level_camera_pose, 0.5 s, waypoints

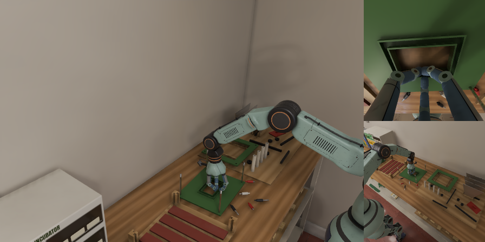R 189 895 1115, 14 99 -10, 91 -9 40, 6, tips 0 -11 147, 6 -4 145, -13 8 144. Base. Camera 1739, 1 44 90, 100 -2 0
R547724529514599490591491540006t500500500i500500500m500500500 B500500500

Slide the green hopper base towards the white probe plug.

R547724529514599490591492540000t500503494i498504493m507496494
